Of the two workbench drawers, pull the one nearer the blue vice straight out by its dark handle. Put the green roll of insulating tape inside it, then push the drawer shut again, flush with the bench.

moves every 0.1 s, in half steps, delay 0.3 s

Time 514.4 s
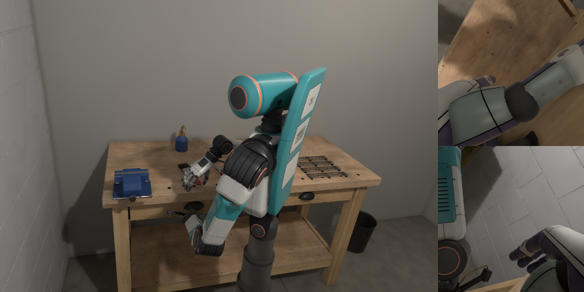C524 R490685547481597515428496431081t515499622i521595621m505596622r488596620l472595602e586659593 L485741579500491600500400491054t622483543i527359592m505468589r491473586l462380581e507685459

L521488427m499504499
L522472425
L519462429
L515464440
L512472455e516498446
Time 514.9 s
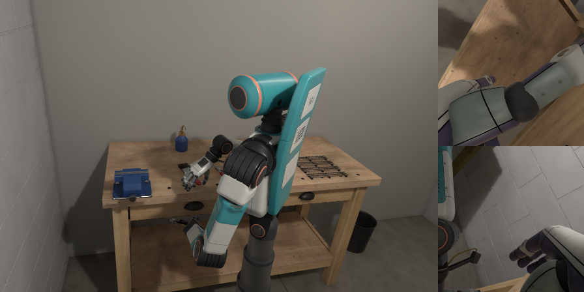C524 R490685547481597515428496431081t515499622i521595621m505596622r488596620l472595602e586658593 L489743566500490599500401490053t622483543i527359592m506470586r491473586l462380581e509687448

L507482474e506498466
L502490491e502498487
L502498498e499500496
Le498500498
hold
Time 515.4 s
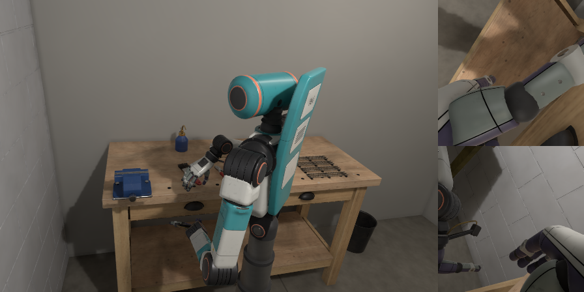C524 R490685548481597515428496431081t515499622i521595621m505596622r488596620l472595602e586659593 L492736554500490599500401490053t622483543i527359592m506471587r491473586l462380581e517688431

hold
hold
hold
hold
hold
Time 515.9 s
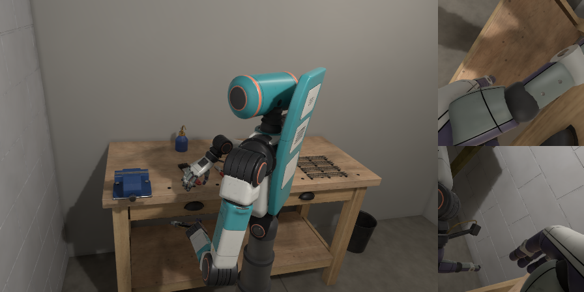C524 R490685548481597515428496431081t515499622i521595621m505596622r488596620l472595602e586659593 L492736553500489599500401489053t622483543i527359592m506471587r491473586l462380581e517688431

hold
hold
hold
hold
hold
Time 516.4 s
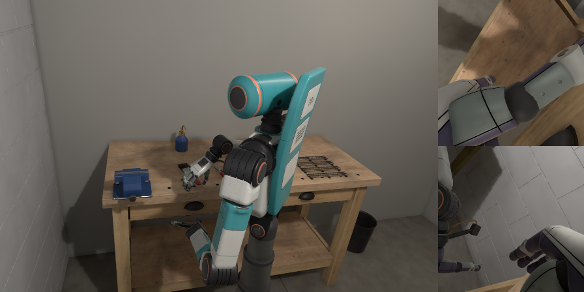C524 R490685548481597515428496431081t515499622i521595621m505596622r488596620l472595602e586659593 L492736554500489599500401489053t622483543i527359592m506471587r491473586l462380581e517688431

hold
hold
hold
hold
hold
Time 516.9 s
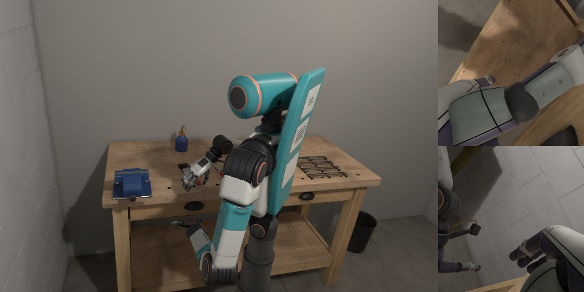C524 R490685548481597515428496431081t515499622i521595621m505596622r488596620l472595602e586659593 L492736554500489599500401489053t622483543i527359592m506471587r491473586l462380581e517688431

hold
hold
hold
hold
hold
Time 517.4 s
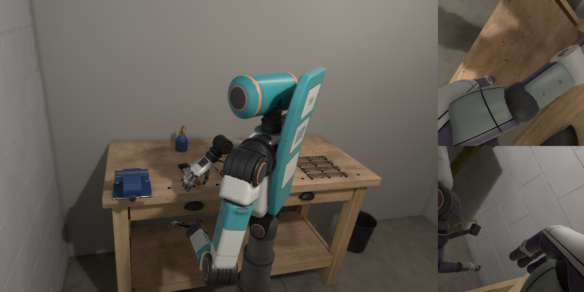C524 R490685548481597515428496431081t515499622i521595621m505596622r488596620l472595602e586659593 L492736554500489599500401489053t622483543i527359592m506471587r491473586l462380581e517688431

done
